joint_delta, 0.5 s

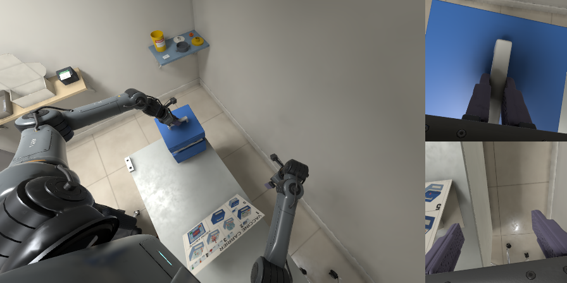R joints 17 -5 -13 79 3 -95 114, 521 -121 290, 1 3 -100, 97 -24 1, 94. L joints 12 71 -33 88 -45 -7 -117, 467 491 319, 39 -17 -91, -40 -92 0, 20. Torso joints 740. Base. Camera 208 37 1071, 34 26 -91, 61 -80 0

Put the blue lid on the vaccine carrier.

R500500500499500500500500 L503462479451526498460481 B500500500
